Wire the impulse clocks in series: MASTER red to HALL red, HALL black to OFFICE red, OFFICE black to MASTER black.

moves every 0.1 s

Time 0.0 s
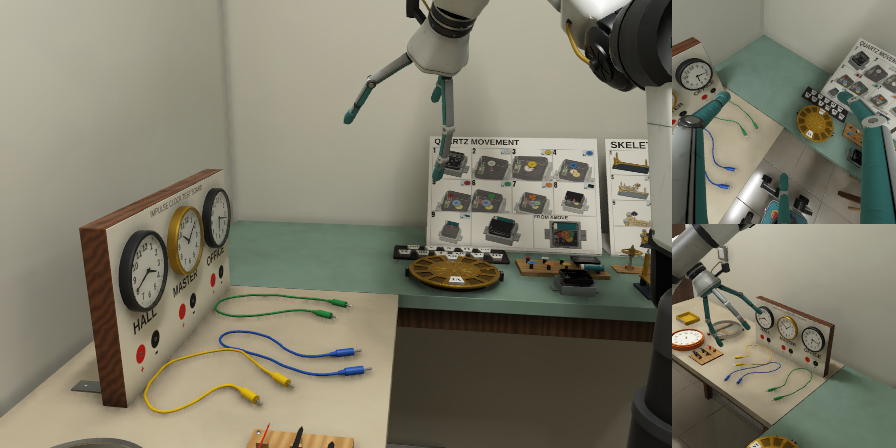C515 R531520471485573566598517504175t500404700i583548700m417548700e560424497

R501499498t500502500i498499500m502499500
Rt500510501i491495501m509495501
Rt500527505i475486506m525486506
Rt500536507i468482507m532482507
Rt500536504i468482504m532482504
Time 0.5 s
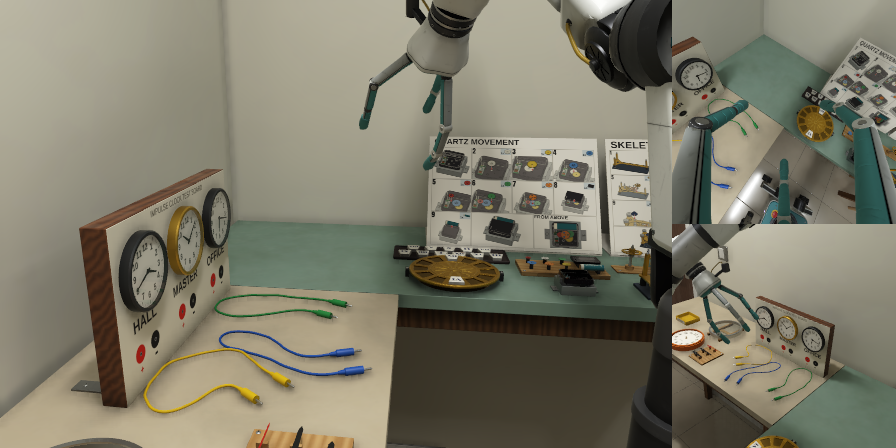C515 R530520471485573566598517504113t500437706i555532706m445532706e560424497

Rt500536500i468482501m532482501
Rt500536497i476486498m524486498
Rt500535494i481489496m519489496
Rt500534491i488493495m512493495
Rt500533488i491495495m509495495
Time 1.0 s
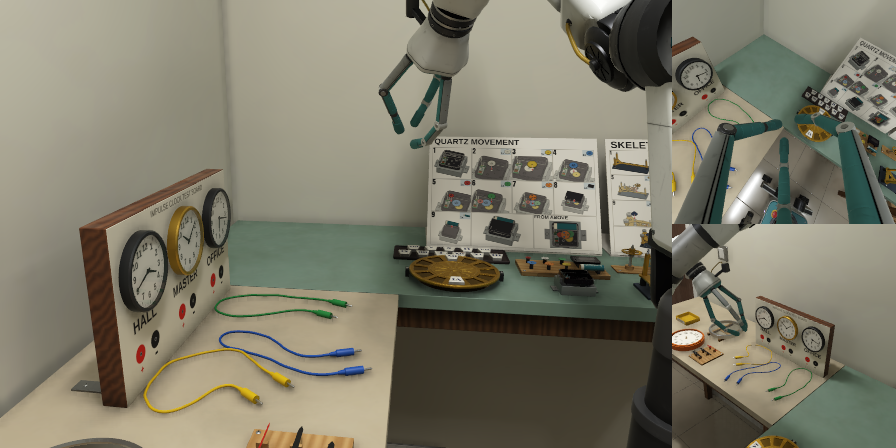C515 R530520471485573566598517504022t500496698i520512702m480512702e560424497

Rt500532485
Rt500526486
Rt500515490
hold
Rt500502499
hold
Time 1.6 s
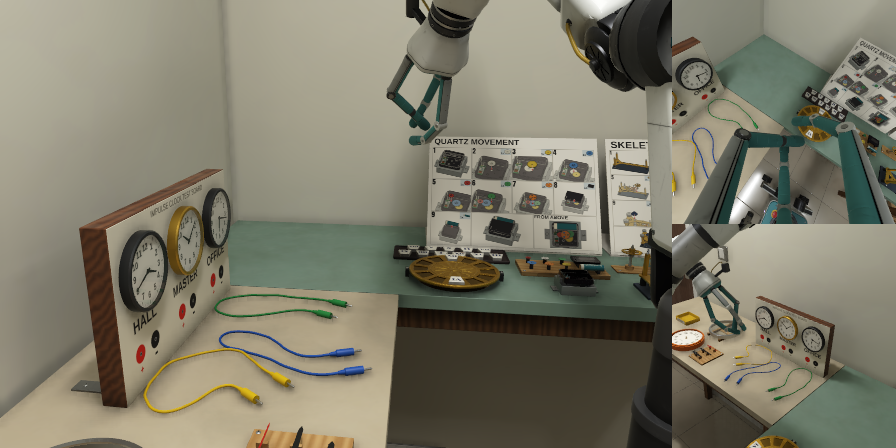C515 R530520471485573566598517504032t500528681i517510699m483510699e560424497

hold
hold
R502498498
hold
hold
R502498498
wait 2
R501497498e510485493
R501491498e523459475
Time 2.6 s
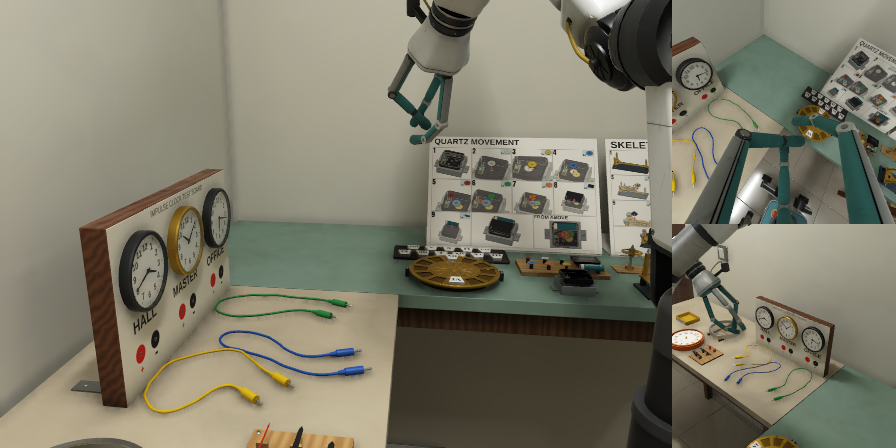C515 R531520470485573566598517504032t500528681i517510699m483510699e561423496

R502484498e526448470
R502482498e520457479
R502487498e511476492
hold
R500497500
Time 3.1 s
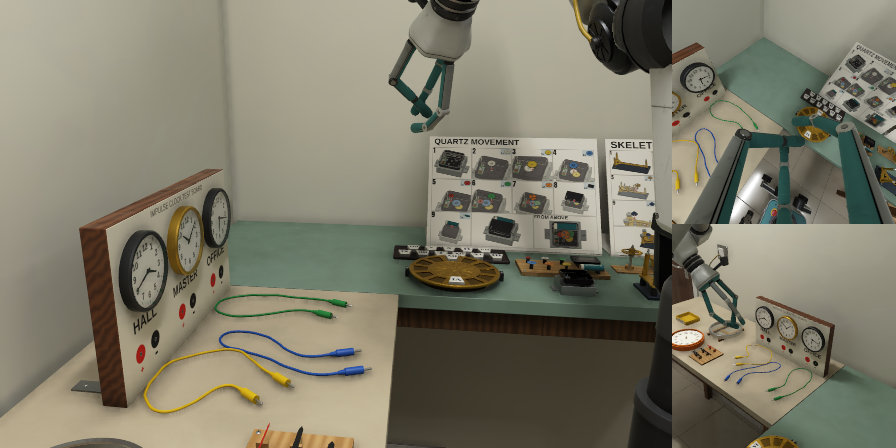C515 R531515470485573566598517504032t500528681i517510699m483510699e567408487

hold
hold
hold
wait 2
R501498500500501501500
R501498502499502501500
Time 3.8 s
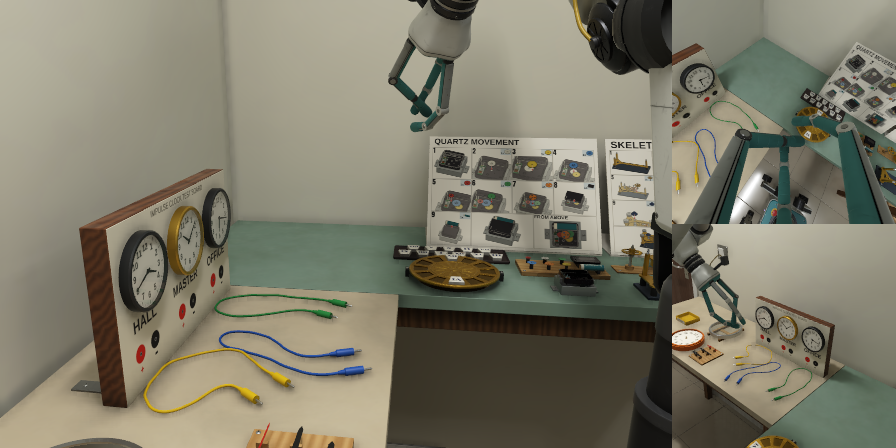C515 R531515470485573566598517503032t500528681i517510699m483510699e567408488

R501498505498505501500
R500498509496507502500e514504516
R500497512495510503500e520505519
R500497515493512504500e526506523
R501498518491515504500e529510527
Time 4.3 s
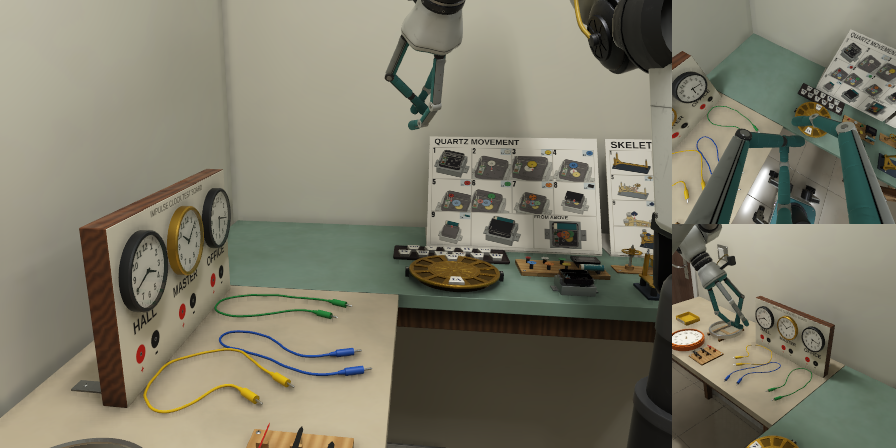C515 R531514475490577563597521490032t500528681i517510699m483510699e573409493

R501499521489517505500e533513532
R501501523487519505500e536517535
R501503525486520506500e539522537
R501505526484522506500e541528539
R501509526482522506500e542534540
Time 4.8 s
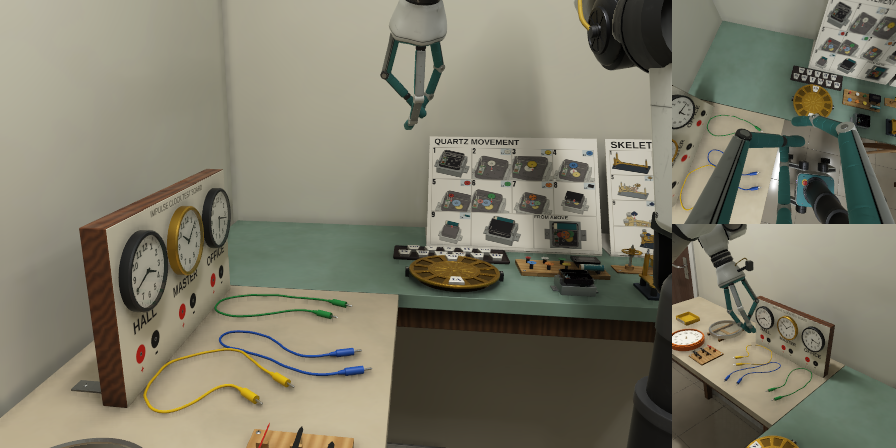C515 R531516484499588548589523460032t500528681i517510699m483510699e587415506

R500513525480523506500e542540541
R499518523478523506500e541547541
R498523520476523505500e538553540
R496529515474522504500e534560539
R493534510473520504500e529567537
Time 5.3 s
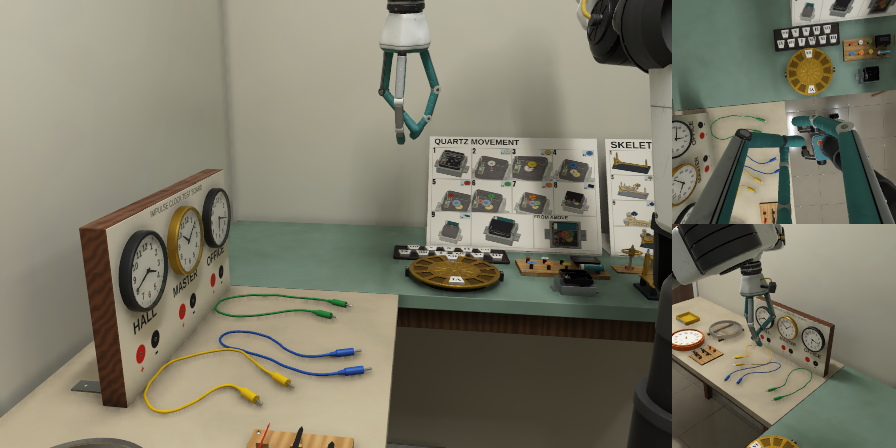C515 R531526491503598517570510429032t500528681i517510699m483510699e602433521

R490539503472519503500e521571533
R486543496472517502500e513576530
R482547487472515501500e504579525
R478550477472512499500e493579520
R474551468473509498500e483576514
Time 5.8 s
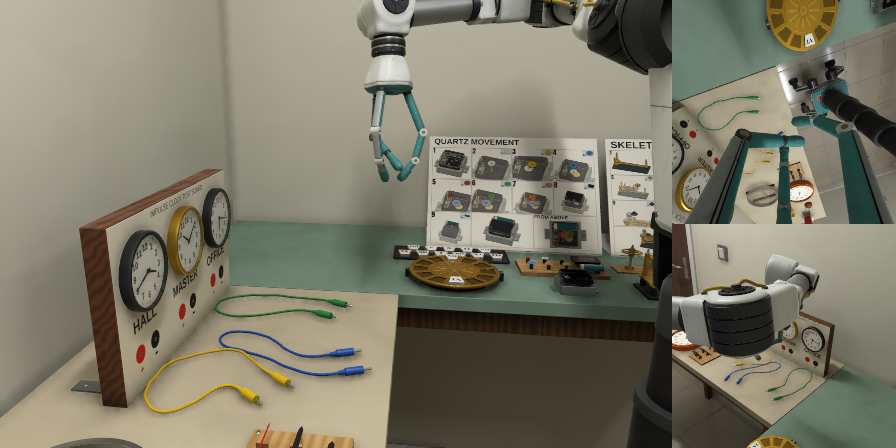C515 R524544486501597477553480418032t500528681i517510699m483510699e607463533

R470550459474507497500e474572509
R468549451476504497500e466569503
R468547443479502496500e458561498
R467544438481499495500e450554492
R467542432484497494500e442546487
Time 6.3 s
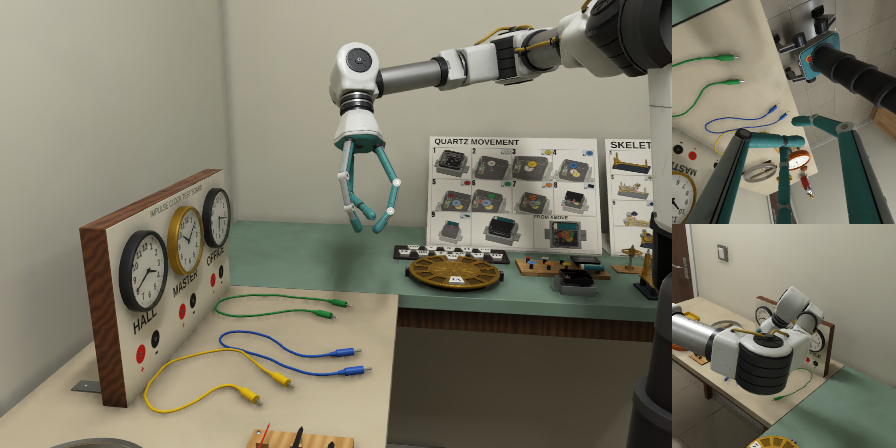C515 R512562464505585448548452426032t500528681i517510699m483510699e593490534

R468540428487494494500e435539482
R470536429491493494500e433528478
R474532432495492495500e434519475
R477528437498491496500e435511472
R479526443502491497500e437502470
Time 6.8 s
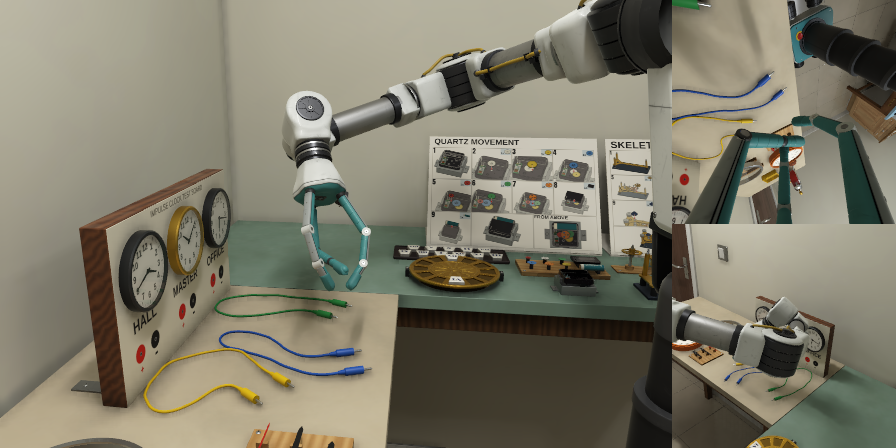C515 R501576437518578441550441437032t500528681i517510699m483510699e566502525

R480524449504491497500e439495468
R481521457507491498500e442488467
R482519465509491499500e447483467
R482516473510492501500e452479467
R482514480511492502500e456476467
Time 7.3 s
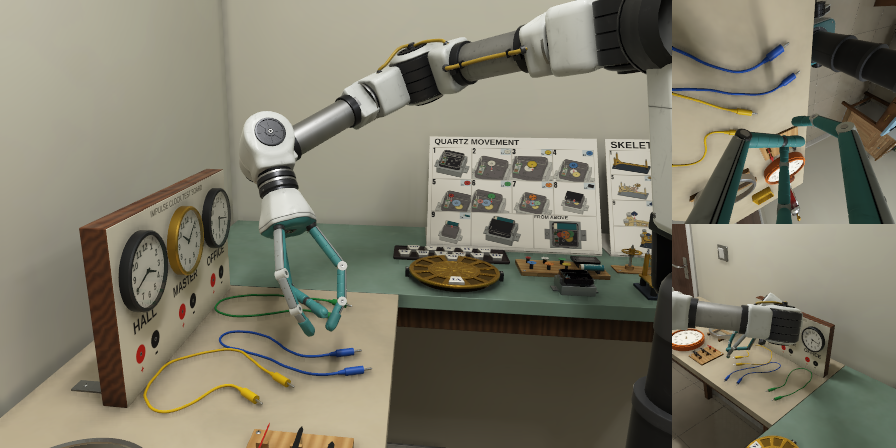C515 R493585422527583451557445438032t500528681i517510699m483510699e542498512

R482511486512493503500e462474469
R481509492512494503500e468475471
R481506497512495503500e473475473
R482505500511496503500e477475475
R483503502510497504500e480479478
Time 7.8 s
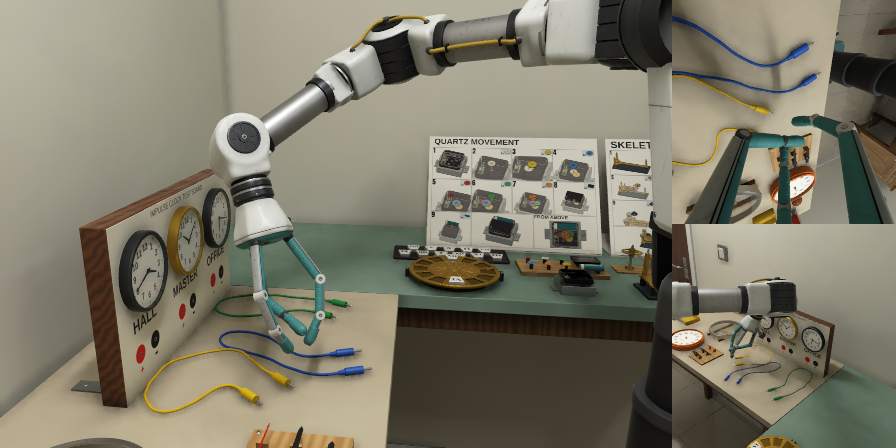C515 R486589421527590467563457435032t500528681i517510699m483510699e529488500

R485501503509497504500e485482482
R488499504507498503500e488484485
R490498503506498503500
R493499503504499502500
hold
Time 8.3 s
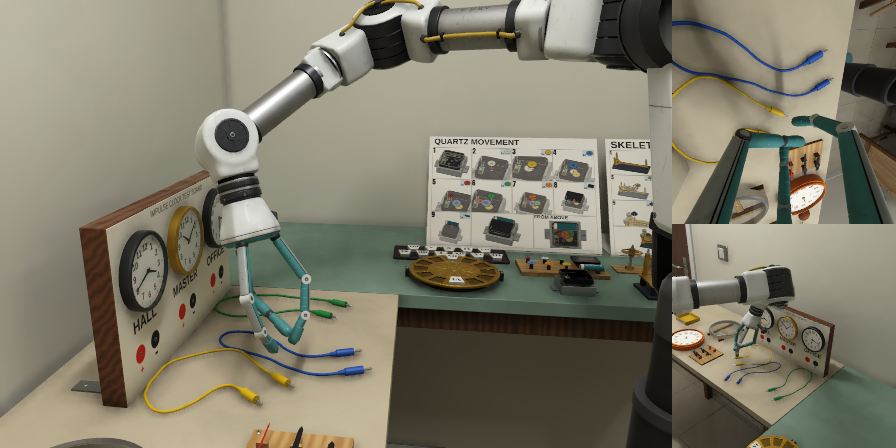C515 R481589423524594475566465434032t500528681i517510699m483510699e524482494

R499499500
hold
hold
R501499499
R499503502
R497507505
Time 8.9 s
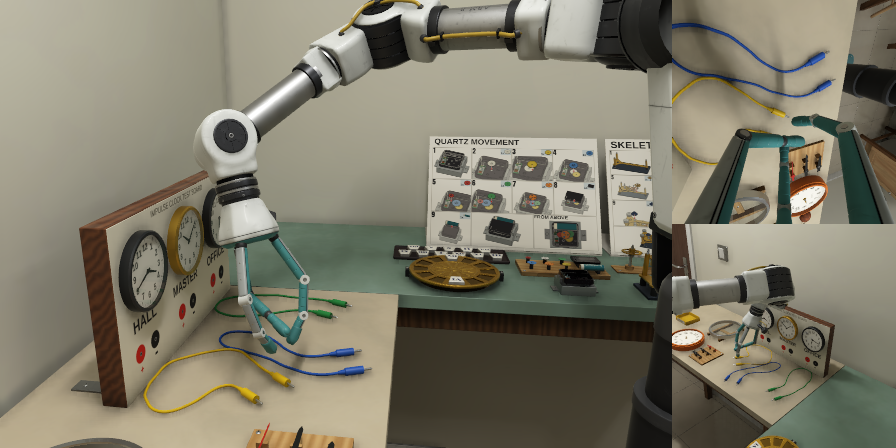C515 R480590424524594476567466434032t500528681i517510699m483510699e524481494

R494515508501500500500
R492521509
R493525508
R494525506
R497523503
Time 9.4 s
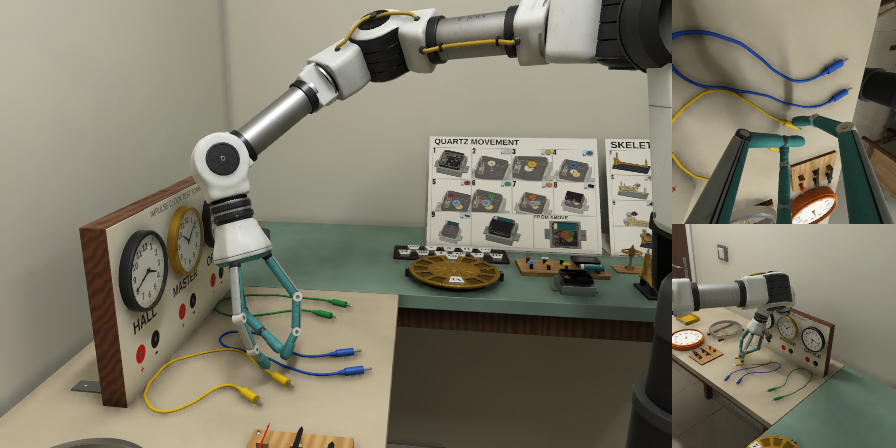C515 R477599427525594476566466434032t500528681i517510699m483510699e523487492

R499519501
R500514500
R501509500
R501505500
hold
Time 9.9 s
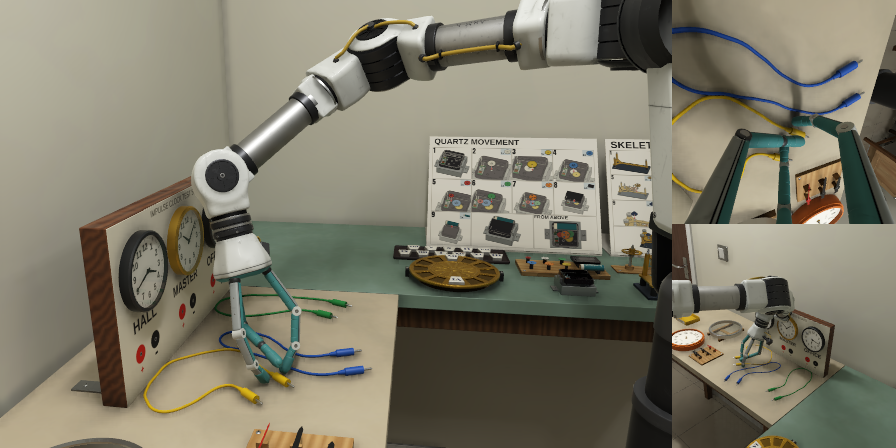C515 R477604428524594476566466434032t500528681i517510699m483510699e522490491

hold
Rm499499500
Rm499499501
Ri501499501m499498501
hold
R501498498i500499500m498498501
hold
R501498498i500500499m497498500
Rm497498499
Ri500501500m497500499
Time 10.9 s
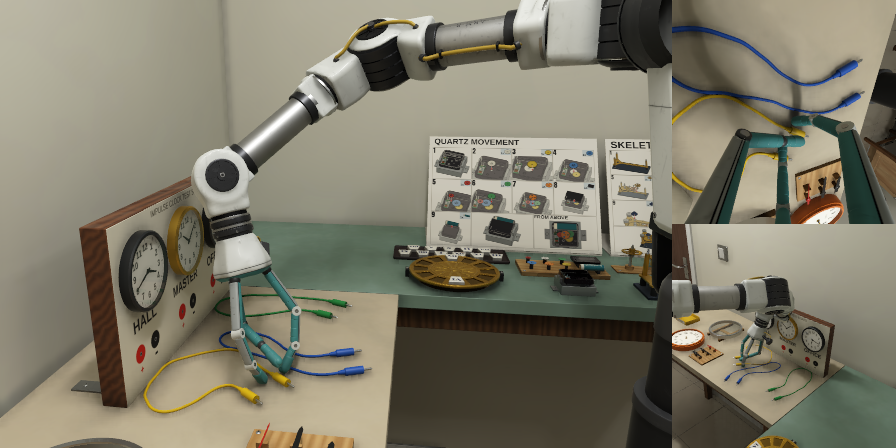C515 R477603428524594476567466434033t500528681i517510699m481508699e522490491

Rm500501499
Rm502502500
hold
Ri490494500m511495500
Ri486492499m514493499
Rm513493499
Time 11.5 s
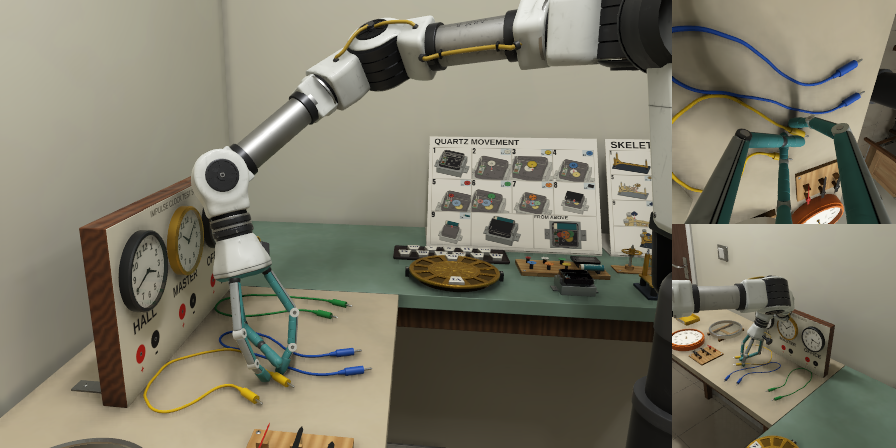C515 R477603428524594476567466434021t500528681i509506699m490506699e522490491

Ri490494498m508495499
Ri487492496m511494497
Ri483490493m515493495
R501500500i481490491m519492492
Ri480492490m523494490
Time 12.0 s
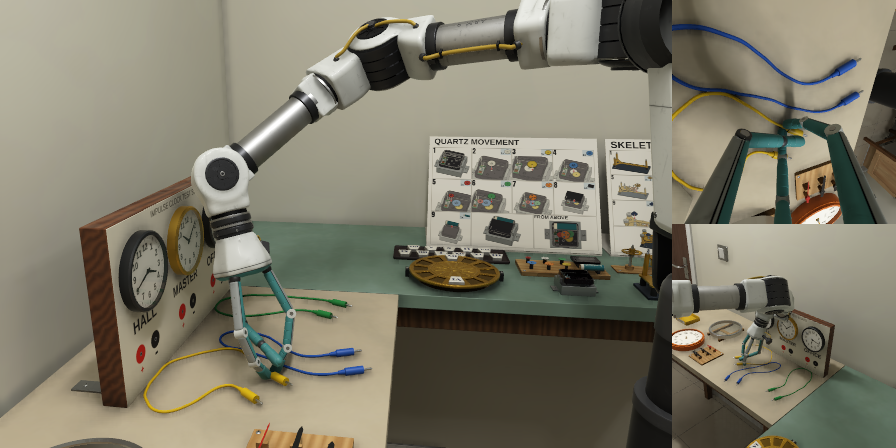C515 R477603427524594476567466434015t500528681i506500699m493500699e522490491

Ri478495491m525496490
Ri476498490m527500489
hold
hold
R502494499
